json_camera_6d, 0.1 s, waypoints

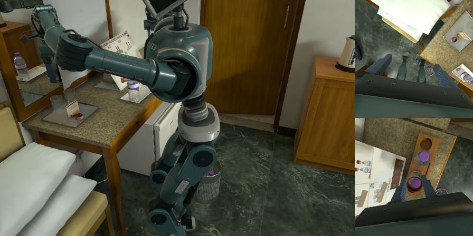R -165 -545 1965, -3 69 72, 99 -9 12, 39. L -439 -167 1076, 0 85 53, -2 -53 85, 110. Base. Camera 1580, 0 -85 -53
{"right": {"position": [-0.165, -0.545, 1.965], "rotation": [-0.148, -0.718, 0.680, 0.989, -0.087, 0.124], "gripper": 0.039}, "left": {"position": [-0.439, -0.167, 1.076], "rotation": [-1.000, 0.012, -0.014, -0.018, -0.525, 0.851], "gripper": 0.110}, "base": [0.000, 0.000, 0.000]}

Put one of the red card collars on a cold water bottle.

{"right": {"position": [-0.164, -0.515, 1.970], "rotation": [-0.139, -0.718, 0.682, 0.990, -0.082, 0.116], "gripper": 0.034}, "left": {"position": [-0.439, -0.167, 1.076], "rotation": [-1.000, 0.012, -0.014, -0.018, -0.525, 0.851], "gripper": 0.110}, "base": [0.000, 0.000, 0.000]}
